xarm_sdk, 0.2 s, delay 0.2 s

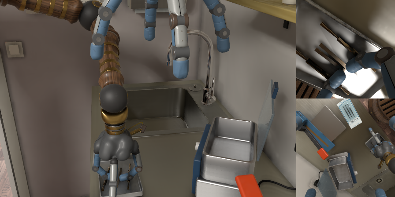R 596 -323 510, 0 0 -100, 0 100 0, 195, tips 0 -110 179, 109 0 179, 0 109 179, -109 0 179. L 529 -33 8, 0 0 -100, 98 -21 0, 8, tips 0 14 163, 143 0 160, 0 -14 162, -146 0 157. Camera 473 -830 649, 17 89 -41, 98 -19 0
right.set_servo_cartesian([595.6, -323.4, 509.8, -179.9, -0.1, -180.0])
right.set_gripper_position(850)
right.move_thumb(0.0, -109.6, 178.9)
right.move_index(109.4, 0.0, 179.0)
right.move_middle(0.0, 109.4, 179.0)
right.move_ring(-109.4, 0.0, 179.0)
left.set_servo_cartesian([529.2, -32.9, 7.9, -180.0, 0.1, 77.7])
left.set_gripper_position(35)
left.move_thumb(0.0, 14.0, 162.5)
left.move_index(142.9, 0.0, 160.4)
left.move_middle(0.1, -13.7, 162.4)
left.move_ring(-146.5, 0.0, 157.2)

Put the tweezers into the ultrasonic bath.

right.set_servo_cartesian([595.9, -323.5, 509.8, -179.9, 0.0, -180.0])
left.set_servo_cartesian([528.1, -33.4, 7.3, -180.0, 0.1, 77.7])
left.set_gripper_position(11)
left.move_thumb(0.0, 9.0, 162.6)
left.move_index(146.8, 0.0, 156.6)
left.move_middle(0.3, -9.8, 162.5)
left.move_ring(-145.5, 0.0, 157.3)
